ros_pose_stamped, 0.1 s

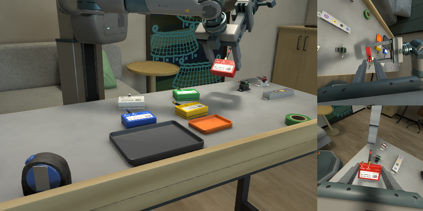R 762 -253 909, 6 65 -76, 99 -11 -1, 79. L 761 -178 974, -10 -75 -65, -7 -65 76, 28. Camera 992 -1202 1095, -43 84 -34, 89 46 0
right_pose: {position: {x: 0.7618, y: -0.2535, z: 0.9091}, orientation: {x: -0.701, y: -0.624, z: -0.254, w: 0.234}}
right_gripper: {position: 0.0790}
left_pose: {position: {x: 0.7614, y: -0.1783, z: 0.9743}, orientation: {x: 0.907, y: -0.051, z: -0.030, w: 0.416}}
left_gripper: {position: 0.0277}

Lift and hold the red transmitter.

right_pose: {position: {x: 0.7616, y: -0.2536, z: 0.9094}, orientation: {x: -0.701, y: -0.624, z: -0.254, w: 0.234}}
right_gripper: {position: 0.0656}
left_pose: {position: {x: 0.7616, y: -0.1832, z: 0.9680}, orientation: {x: 0.907, y: -0.051, z: -0.030, w: 0.416}}
